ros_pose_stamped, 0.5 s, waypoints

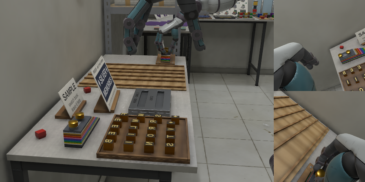R 627 -475 78, 1 1 -100, 98 18 1, 13, tips 21 43 152, 33 75 154, 9 80 155. L 580 469 291, 0 0 -100, -98 -20 0, 119, tips 22 14 152, 30 -130 154, 6 -130 154. Base. Camera 545 1114 415, 14 -93 -34, -99 -15 0
right_pose: {position: {x: 0.6267, y: -0.4750, z: 0.0781}, orientation: {x: 0.639, y: 0.770, z: 0.007, w: 0.003}}
right_gripper: {position: 0.0133}
right_thumb: {thumb_x: 0.0206, thumb_y: 0.0433, thumb_z: 0.1521}
right_index: {index_x: 0.0333, index_y: 0.0745, index_z: 0.1535}
right_middle: {middle_x: 0.0086, middle_y: 0.0795, middle_z: 0.1548}
left_pose: {position: {x: 0.5802, y: 0.4687, z: 0.2911}, orientation: {x: 0.774, y: -0.633, z: 0.000, w: 0.002}}
left_gripper: {position: 0.1190}
left_thumb: {thumb_x: 0.0216, thumb_y: 0.0135, thumb_z: 0.1519}
left_index: {index_x: 0.0299, index_y: -0.1297, index_z: 0.1536}
left_middle: {middle_x: 0.0058, middle_y: -0.1302, middle_z: 0.1545}
base: {forward: 0.0000, left: 0.0000, turn_left: 0.000}

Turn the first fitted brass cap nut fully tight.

right_pose: {position: {x: 0.6266, y: -0.4739, z: 0.0779}, orientation: {x: 0.755, y: 0.656, z: 0.006, w: 0.000}}
right_gripper: {position: 0.0000}
right_thumb: {thumb_x: 0.0241, thumb_y: 0.0677, thumb_z: 0.1426}
right_index: {index_x: 0.0319, index_y: 0.0639, index_z: 0.1500}
right_middle: {middle_x: 0.0077, middle_y: 0.0640, middle_z: 0.1482}
left_pose: {position: {x: 0.5799, y: 0.4682, z: 0.2913}, orientation: {x: 0.774, y: -0.633, z: 0.001, w: 0.002}}
base: {forward: 0.0001, left: -0.0001, turn_left: 0.000}
